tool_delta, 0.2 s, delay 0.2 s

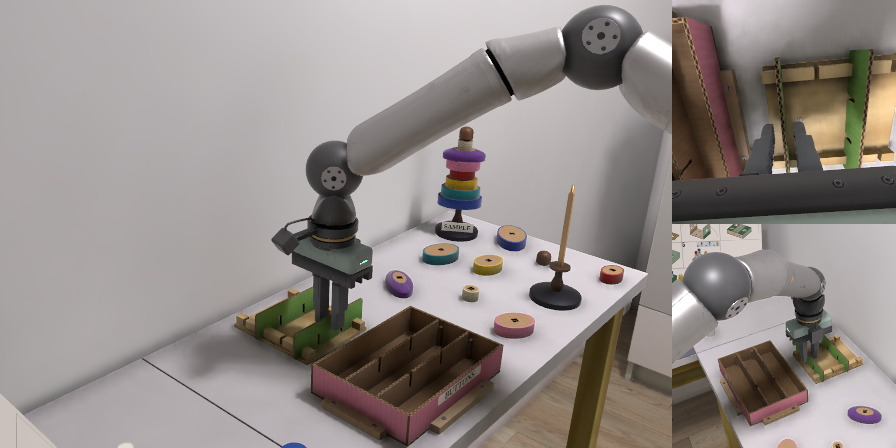R 9 556 965, 0 100 0, -75 0 66, 20. Camera 599, 1 39 92, 100 -3 0

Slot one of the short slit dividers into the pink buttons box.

R500500508500500500500
